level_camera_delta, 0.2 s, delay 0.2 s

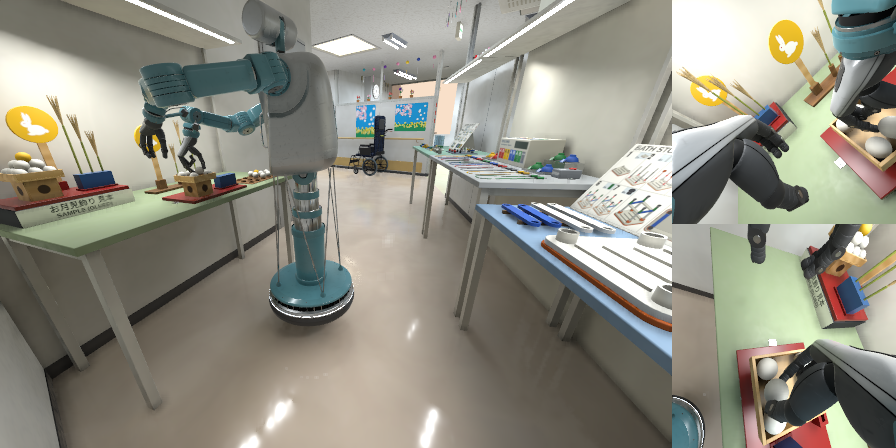R -619 160 1106, 39 91 14, -86 41 -29, 18, tips 15 24 124, 15 70 125, 7 44 63. L -684 84 966, 0 100 1, 93 0 -36, 56, tips 15 -11 124, 21 -82 125, 4 -82 125. Base. Camera 1036, -1 37 93, 100 1 0

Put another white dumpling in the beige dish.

R501503500500500500485t501511498i501490498m500500500 L500500500500500500501t500501500i500500500m500500500 B500500500
